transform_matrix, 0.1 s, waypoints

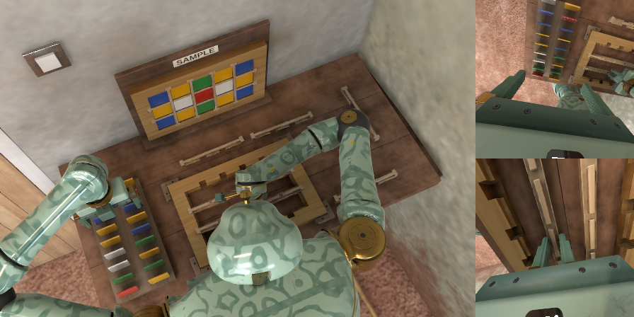R 350 -101 25, 0 0 -100, 100 1 0, 19. L 379 237 313, 0 0 -100, 0 -100 0, 110. Base. Camera -75 90 1384, 39 -15 -91, -39 -92 -2
right matrix: -0.006 1.000 -0.004 0.350 1.000 0.006 0.005 -0.101 0.005 -0.004 -1.000 0.025; gripper: 0.019
left matrix: 1.000 0.001 0.000 0.379 0.001 -1.000 -0.001 0.237 0.000 0.001 -1.000 0.313; gripper: 0.110
base: 0.000 0.000 0.000

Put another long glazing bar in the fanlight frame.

right matrix: 0.010 1.000 -0.005 0.350 1.000 -0.010 0.008 -0.101 0.008 -0.005 -1.000 0.019; gripper: 0.009
left matrix: 1.000 0.001 0.000 0.379 0.001 -1.000 0.000 0.237 0.000 0.000 -1.000 0.313
